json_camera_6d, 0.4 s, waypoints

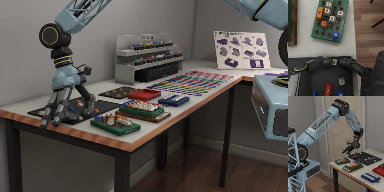R -210 71 1061, 29 96 4, -56 20 -81, 17, tips 0 -21 158, 30 124 158, 0 19 160, -30 125 157. Camera 340, 4 -97 -24
{"arm": {"position": [-0.210, 0.071, 1.061], "rotation": [0.779, -0.209, -0.591, -0.557, 0.201, -0.806], "gripper": 0.017, "thumb": [0.000, -0.021, 0.158], "index": [0.030, 0.124, 0.158], "middle": [0.000, 0.019, 0.160], "ring": [-0.030, 0.125, 0.157]}}

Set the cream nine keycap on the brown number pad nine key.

{"arm": {"position": [-0.214, 0.067, 1.054], "rotation": [0.761, -0.203, -0.616, -0.585, 0.195, -0.787], "gripper": 0.018, "thumb": [0.000, -0.021, 0.158], "index": [0.030, 0.124, 0.158], "middle": [0.000, 0.019, 0.160], "ring": [-0.030, 0.125, 0.157]}}
